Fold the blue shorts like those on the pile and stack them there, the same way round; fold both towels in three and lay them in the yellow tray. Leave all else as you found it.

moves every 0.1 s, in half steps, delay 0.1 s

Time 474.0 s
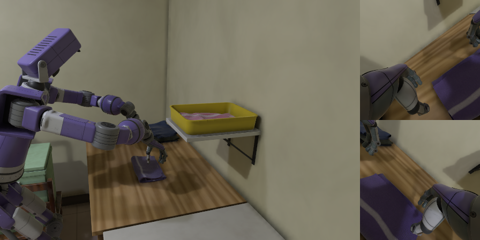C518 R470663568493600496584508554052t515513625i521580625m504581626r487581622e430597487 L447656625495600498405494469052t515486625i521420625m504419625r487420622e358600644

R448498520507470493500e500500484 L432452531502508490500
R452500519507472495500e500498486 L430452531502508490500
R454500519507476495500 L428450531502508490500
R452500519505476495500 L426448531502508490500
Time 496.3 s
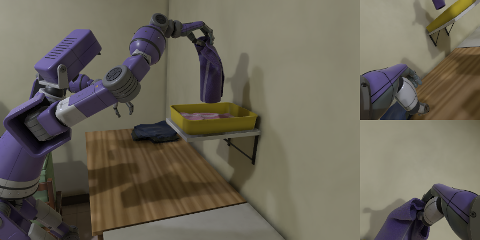C518 R528510531568568526564427525003t512544621i520560626m504563628r487555622e454541458 L421615622526597503404526490052t515487625i521420625m504419625r487420622e311571619

R538506512501502496500
R528506510
R515504506502500498500
hold
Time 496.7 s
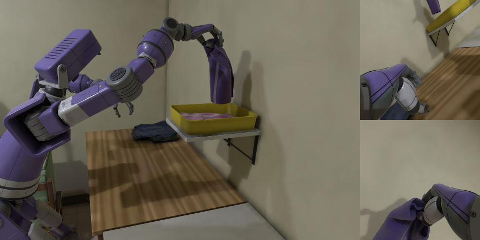C518 R537511533569567526563426524003t512544621i520560626m504564628r487555622e455542464 L421615622526597503404526490052t515487625i521420625m504419625r487420622e311571619

hold
hold
hold
hold
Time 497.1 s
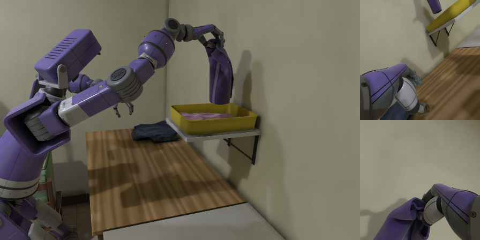C518 R538511533569567527562426524003t512544621i520560626m504564628r487555622e455543465 L421615622526597503404526490052t515487625i521420625m504419625r487420622e311571619

R500498500
R498496500
hold
hold
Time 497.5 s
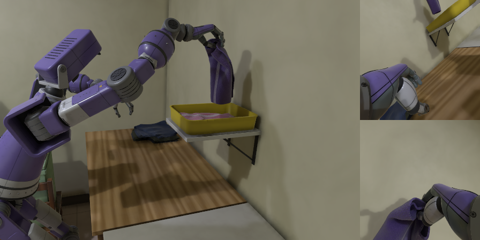C518 R538511534569567526562426524003t512544621i520560626m504564628r487555622e455542465 L421615622526597503404526490052t515487625i521420625m504419625r487420622e311571619

hold
hold
hold
hold
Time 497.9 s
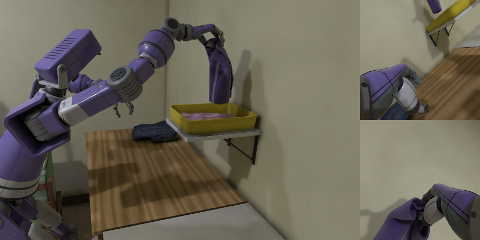C518 R537511534569567527562426524003t512544621i520560626m504564628r487555622e455542465 L421615622526597503404526490052t515487625i521420625m504419625r487420622e311571619

hold
hold
hold
hold
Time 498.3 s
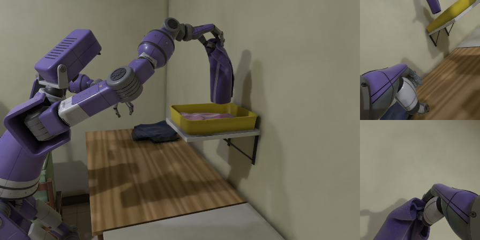C518 R537511534569567527562426524003t512544621i520560626m504564628r487555622e455542465 L421615622526597503404526490052t515487625i521420625m504419625r487420622e311571619

hold
hold
hold
hold
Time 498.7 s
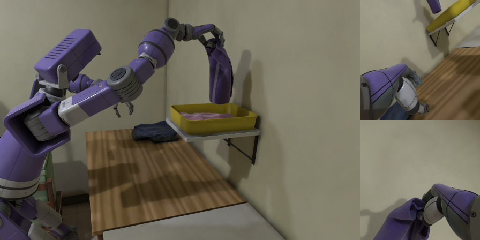C518 R537511534569567527562426524003t512544621i520560626m504564628r487555622e455542465 L421615622526597503404526490052t515487625i521420625m504419625r487420622e311571619

hold
hold
hold
hold
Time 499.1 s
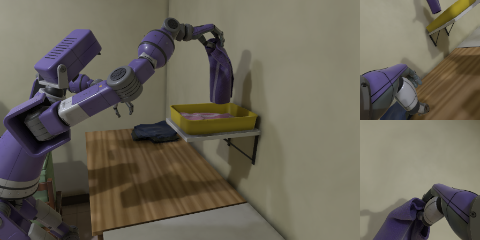C518 R537511534569567527562426524003t512544621i520560626m504564628r487555622e455542465 L421615622526597503404526490052t515487625i521420625m504419625r487420622e311571619

hold
hold
hold
hold
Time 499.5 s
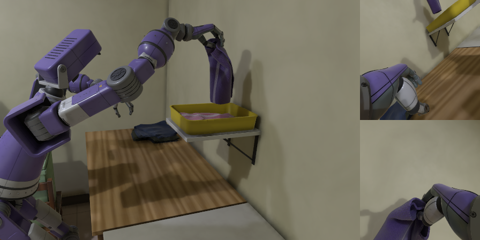C518 R537511534569567527562426524003t512544621i520560626m504564628r487555622e455542465 L421615622526597503404526490052t515487625i521420625m504419625r487420622e311571619

hold
hold
hold
hold
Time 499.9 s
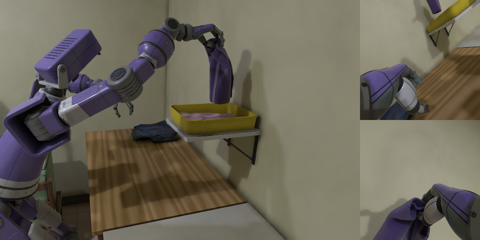C518 R537511534569567527562426524003t512544621i520560626m504564628r487555622e455542465 L421615622526597503404526490052t515487625i521420625m504419625r487420622e311571619

hold
hold
hold
hold
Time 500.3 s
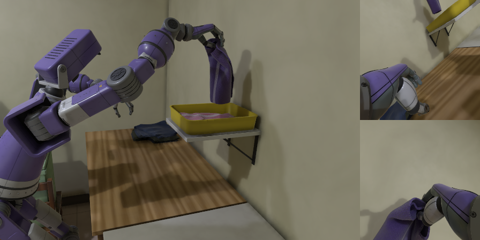C518 R537511534569567527562426524003t512544621i520560626m504564628r487555622e455542465 L421615622526597503404526490052t515487625i521420625m504419625r487420622e311571619

hold
R504504501
R510508502
R517514506
R519514505502500498500e503504504
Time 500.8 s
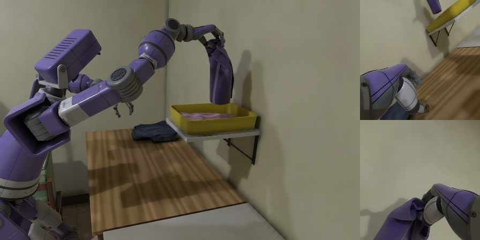C518 R538512534569567526562426524003t512544621i520560626m504564628r487555622e455543465 L421615622526597503404526490052t515487625i521420625m504419625r487420622e311571619

R519516507e503504504
R523516505502500498500
R524518509
R526518508500500498500
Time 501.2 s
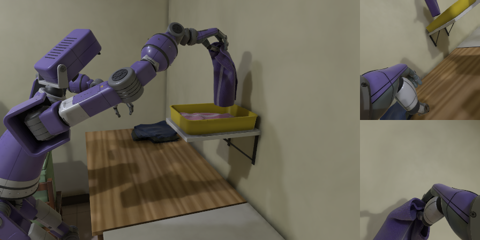C518 R543515535570566527562425524003t512544621i520560626m504564628r487555622e456544468 L421615622526597503404526490052t515487625i521420625m504419625r487420622e311571619

R524514509501500496500
R524514509
R526514508503500495500
R526514508503500493500
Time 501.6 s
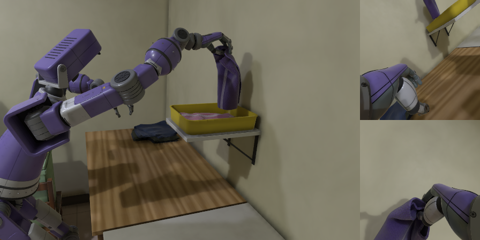C518 R548518537571565527561424523003t512544621i520560626m504564628r487555622e456546470 L421615622526597503404526490052t515487625i521420625m504419625r487420622e311571619

R527514508501500494500
R526512508501500494500
R526512508503500493500
R526514508503500493500
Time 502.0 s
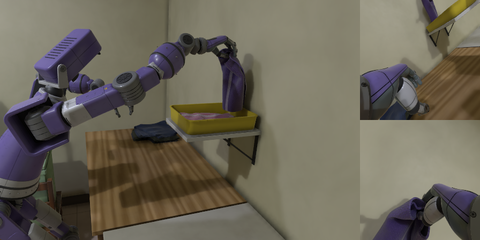C518 R553521539573562528558421522003t512544621i520560626m504564628r487555622e457548474 L421615622526597503404526490052t515487625i521420625m504419625r487420622e311571619

R526514508503500493500
R524512511503500493500
R526514510503502493500
R524514511503502493500
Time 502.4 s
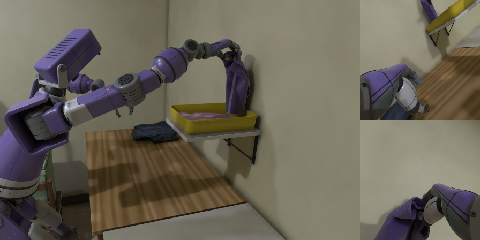C518 R559524540576558530554419521003t512544621i520560626m504564628r487555622e456550480 L421615622526597503404526490052t515487625i521420625m504419625r487420622e311571619

R517520508
R509524503500500498500
R502528498498500502500
R495528497497500507500
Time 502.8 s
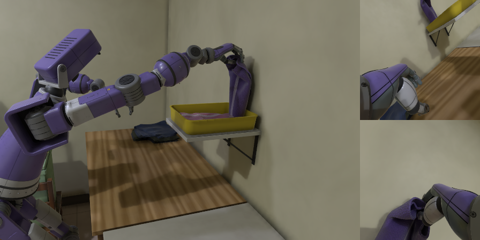C518 R562528542578556530552417520003t512544621i520560626m504564628r487555622e456552484 L421615622526597503404526490052t515487625i521420625m504419625r487420622e311571619

R489524496496500513500
R485520496494500515500
R483514494494500513500
R483510492496500511500r500497499
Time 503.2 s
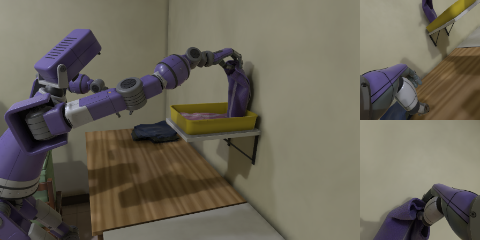C518 R560534541572563527559423522003t512544621i520560626m504564628r487555622e458553478 L421615622526597503404526490052t515487625i521420625m504419625r487420622e311571619

R487506494497500509500
R489504496499500506500
hold
hold
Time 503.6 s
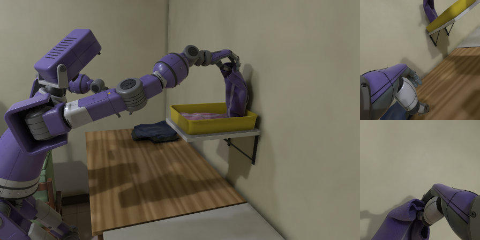C518 R557535540569568526563426524003t512544621i520560626m504564628r487554622e459553475 L421615622526597503404526490052t515487625i521420625m504419625r487420622e311571619

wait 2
R500500500
hold
R498500498
R491496497498500502500
R483494492497500505500e499488482
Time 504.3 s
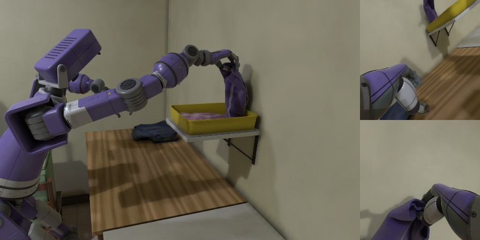C518 R557535540569568526563426524003t512544621i520560626m504564628r487554622e459554475 L421615622526597503404526490052t515487625i521420625m504419625r487420622e311571619

R474490490497498507500
R466488487497498507500
R461492486497500507500
R457494484497500507500
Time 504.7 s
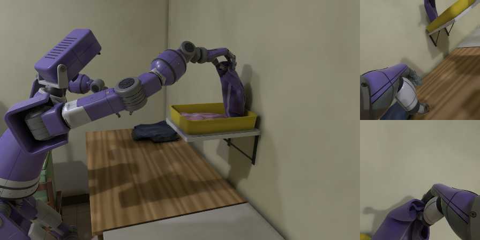C518 R552534538566571525566430526003t512544621i520560626m504564628r487554622e459552470 L421615622526597503404526490052t515487625i521420625m504419625r487420622e311571619

R457500482r501499500
R455504483
R455510483e501504451
R457510484
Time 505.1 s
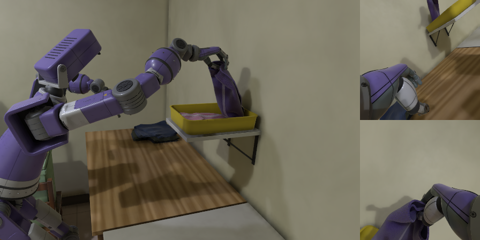C518 R541534534564573524568432527003t512543621i520560626m504563627r487554622e459553458 L421615622526597503404526490052t515487625i521420625m504419625r487420622e311571619

R457514484500500500500
R457514486502500498500
R459520486503500495500
R459522484503500493500
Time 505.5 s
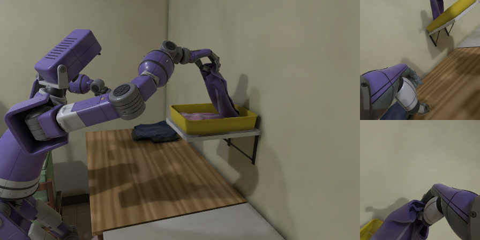C518 R534536531565572524567431526003t512543621i520560626m504563627r487554622e459554452 L421615622526597503404526490052t515487625i521420625m504419625r487420622e311571619

R461526484503500493500
R461526486503498493500
R464530487503500493500e494516462
R464530487503500491500
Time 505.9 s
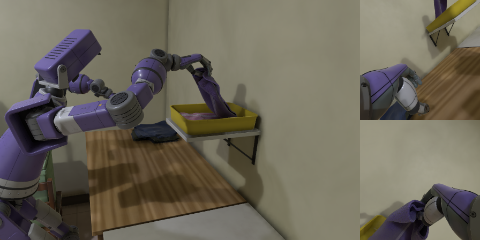C518 R525541528568568526564427525003t512544621i520560626m504564628r487554622e459559443 L421615622526597503404526490052t515487625i521420625m504419625r487420622e311571619

R466532487503500491500
R468534489503500491500
R472530490503500491500
R479526493503500491500
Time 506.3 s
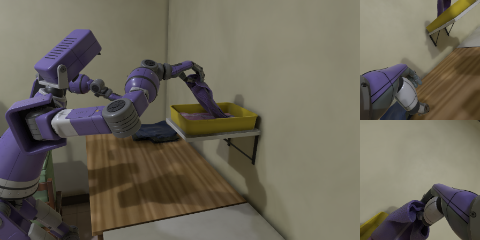C518 R518548526572563528559422523003t512544621i520560626m504564628r487554622e458564436 L421615622526597503404526490052t515487625i521420625m504419625r487420622e311571619

R483522494
R487516496501500496500
R493508497
hold
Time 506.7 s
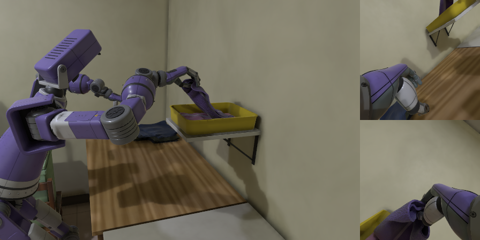C518 R514552524575559529555419522003t512544621i520560626m504564628r487554622e457568433 L421615622526597503404526490052t515487625i521420625m504419625r487420622e311571619

hold
hold
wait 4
R500504502
R503510504
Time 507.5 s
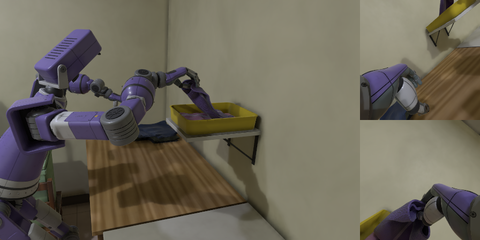C518 R514553524575559529555419522003t512544621i520560626m504564628r487554622e457568433 L421615622526597503404526490052t515487625i521420625m504419625r487420622e311571619

R505518503500500502500
R505520503
R507524503500500502500
R507526505499500504500
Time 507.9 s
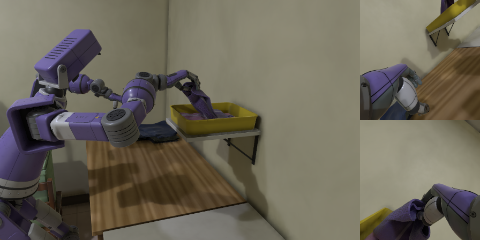C518 R515556525575560529556420521003t512544621i520560626m504564628r487554622e458569433 L421615622526597503404526490052t515487625i521420625m504419625r487420622e311571619

R509526503499500504500
R509524503499500506500e500500500
R509524503497500509500
R509522505496500511500
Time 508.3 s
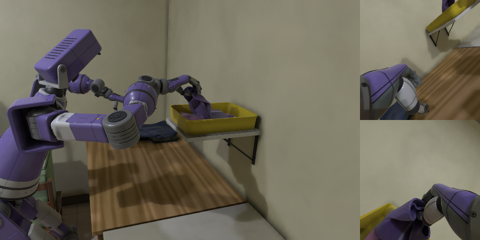C518 R517561526572563528559423522003t512544621i520560626m504564628r487554622e458571434 L421615622526597503404526490052t515487625i521420625m504419625r487420622e311571619

R511524506496500511500
R511524504496500513500
R509520505494500515500
R507516503493500519500
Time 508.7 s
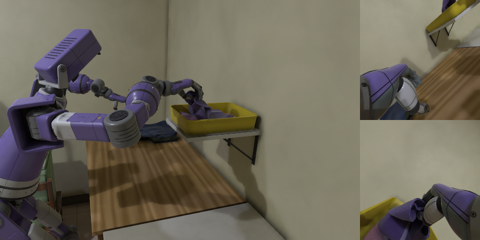C518 R519567526566570526566429525003t512544621i520560626m504564628r487554622e459571435 L421615622526597503404526490052t515487625i521420625m504419625r487420622e311571619

R507512503491500522500
R507510503491500522500
R507508503491500522500
R506508501491500522500t509536478
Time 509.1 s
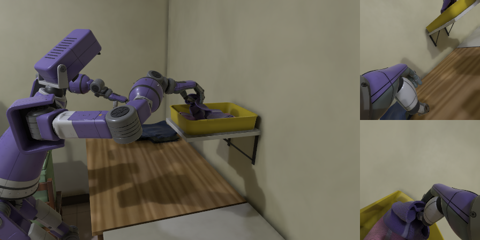C518 R520570527555581521576441529003t512543622i520560626m504563627r487554622e459568438 L421615622526597503404526490052t515487625i521420625m504419625r487420622e311571619

R505506503493500519500
R502504502494500517500e502482514
R502502502496500513500
R502500500497500509500
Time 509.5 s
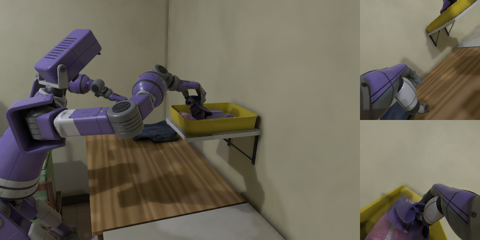C518 R520571527543589517583453531003t512543622i520559626m504563627r488554622e460565441 L421616622526597503404526490052t515487625i521420625m504419625r487420622e311571619

hold
R500500500
hold
hold
R500494500 L500496500e500490500
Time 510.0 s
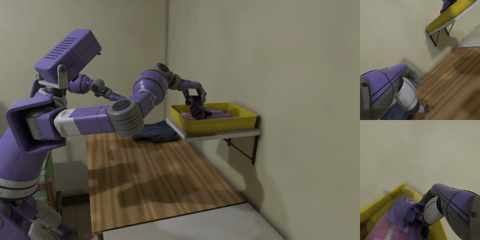C518 R520571527541590516584456532003t512543622i520559626m504563627r488553622e460564442 L421615622526597503404526490052t515487625i521420625m504419625r487420622e311571619

R498480500e503510510 L500482500e500466498
R498462498500500498500e505514519 L500464500502500498500e500444498
R498448498e501504522 L500450500e498432498
R498432498e495484523 L500436500e498428498
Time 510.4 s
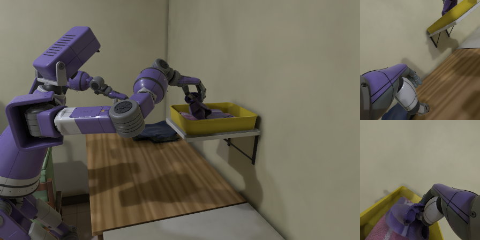C518 R520563527542589517583455532003t512543622i520559626m504563627r488553622e460565446 L421608622527596504404527490052t515487625i521420625m504419625r487420622e311561619

R498446498500500498500i499473487e493480519 L500448500500500498500e500440500
R498448498e490476516 L500450500e498448500
R498458500e488474512 L498458500e498456502
R498456500m500481491e484472515 L498456500e498458502
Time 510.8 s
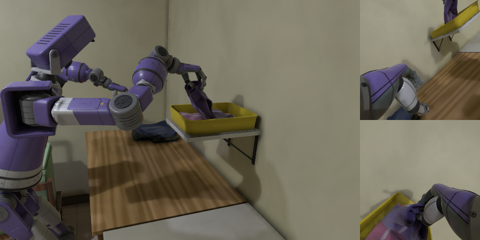C518 R519552527543589517583454532003t513543622i522559626m505563627r488553622e459560449 L421597622528596503405528490052t515487625i521420625m504419625r487420622e310550619

R498458500e482472515 L500458500e499462504
R500460500e478472515 L500460500e499466504
R502466502r500499500e474474518 L500466500e499472506
R504478501e471480521 L500474500e501480506
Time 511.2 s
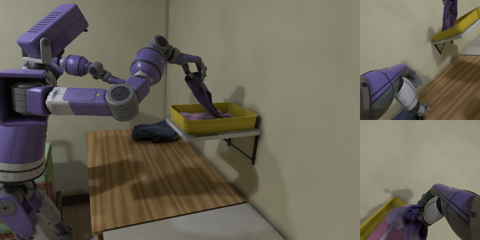C518 R519544527543589517583454532003t513543622i522559626m504563627r488553622e456555452 L421590622528596503405528491052t515487625i521420625m504419625r487420622e310544620

R507494503500500502500e469490523 L502486500498500502500e505490507
R509514503499500504500e481510523 L502504500499500504500e509498505
R507518503 L502512500499500504500
hold
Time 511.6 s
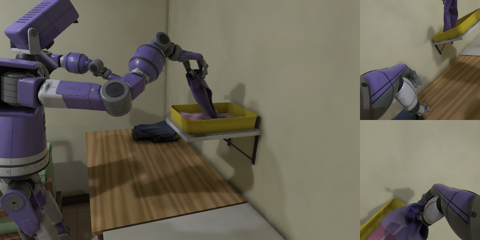C518 R520544527541590516584456532003t513543622i522559626m504562627r487553622e450553456 L421588622526597503404526490052t515487625i521420625m504419625r487420622e311542621

hold
hold
hold
R500498500 L500498502
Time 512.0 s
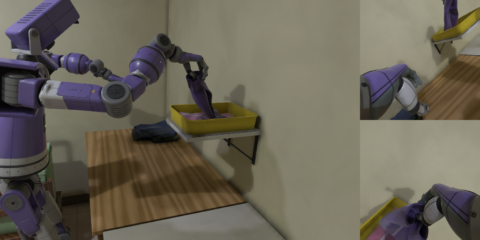C518 R520544527541590516584456532003t513542622i522559626m504562627r487553622e450554457 L421588622526597502404526490052t515487625i521420625m504419625r487420622e311542621

hold
hold
hold
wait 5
R504492501500500502500
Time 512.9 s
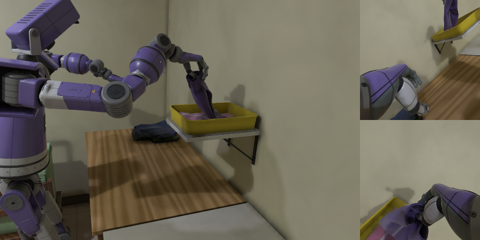C518 R520544527541590516584456532003t513543622i522559626m504562627r487553622e450554457 L421588622526597502404526490052t515487625i521420625m504419625r487420622e311542621

R509484503
R511476504498500502500
R515472504497500505500
R515468504
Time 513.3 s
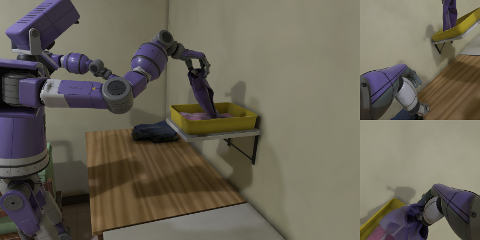C518 R522541528539591515585458533003t513542622i522559626m504562627r487553622e450551459 L421588622526597502404526490052t515487625i521420625m504419625r487420622e311542621

R517464504499500504500
R517464506499502504500
R515464506499502504500
R513464506497500505500
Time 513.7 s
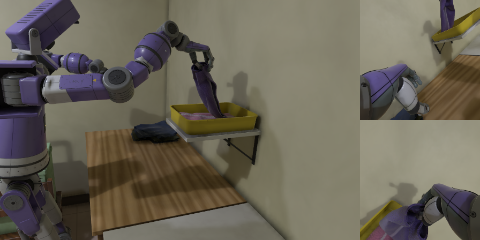C518 R526534529536592514586462533003t513542622i522559626m504562627r487553622e450543465 L421588622526597502404526490052t515487625i521420625m504419625r487420622e311542621

R515462504
R512460502498500502500
R512462502499500504500
R511466504
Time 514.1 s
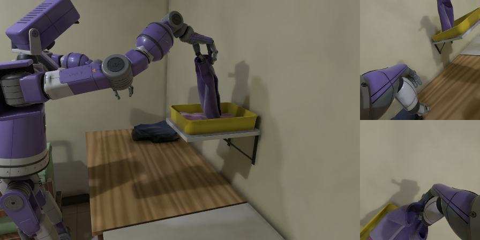C518 R528526529533594512587465533003t513542622i523558626m504562627r487553622e448534471 L421588622526597502404526490052t515487625i521420625m504419625r487420622e311542621

R509472505498500502500
R506478501
R504482501
R502492500500502500500
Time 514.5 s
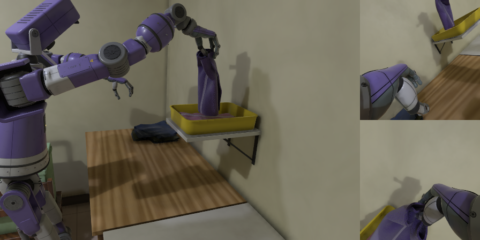C518 R530521530531594512588467534003t513542622i523558626m504562627r487553622e444525477 L421588622526597502404526490052t515487625i521420625m504419625r487420622e311542621

hold
R500498500500500500500
hold
hold
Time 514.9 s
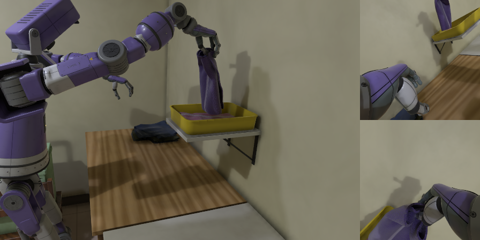C518 R530520530531594512588467533003t513542622i523558626m504562627r487553622e443523479 L422588622526597502404526490052t515487625i521420625m504419625r487420622e311542621

R500500500
hold
hold
hold
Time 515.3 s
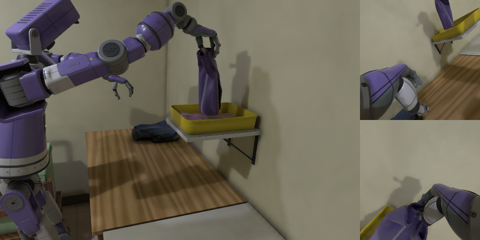C518 R530520530531594512588467534003t513542622i523558626m504562627r487553622e443523479 L421588622526597502404526490052t515487625i521420625m504419625r487420622e311542621

hold
hold
hold
hold
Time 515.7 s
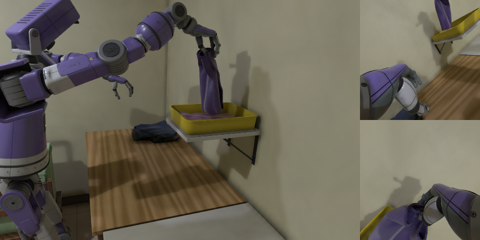C518 R530520530531594512588467534003t513542622i523558626m504562627r487553622e443523479 L421588622526597502404526490052t515487625i521420625m504419625r487420622e311542621

hold
hold
hold
hold
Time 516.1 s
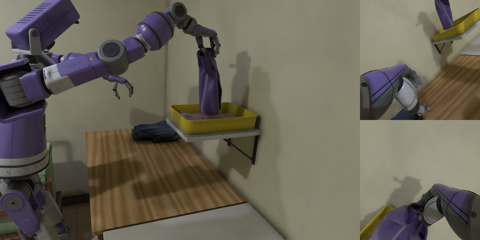C518 R530520530531594512588467534003t513542622i523558626m504562627r487553622e443523479 L421588622526597502404526490052t515487625i521420625m504419625r487420622e311542621

hold
hold
hold
hold
